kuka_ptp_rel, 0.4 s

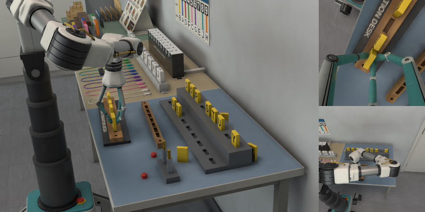R joints 53 75 -81 130 -110 77 -121, 262 -259 71, -8 2 -100, 100 -5 -8, 7, tips 0 -13 199, 5 7 197, -5 7 197. Torso joints 443. Base. Camera 103 -1774 813, 19 89 -42, 97 -24 -6

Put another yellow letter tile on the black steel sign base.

PTP_REL {A1 -0.83, A2 -0.41, A3 -0.48, A4 -0.80, A5 -0.99, A6 -0.92, A7 -0.10}
GRIP(0.0)
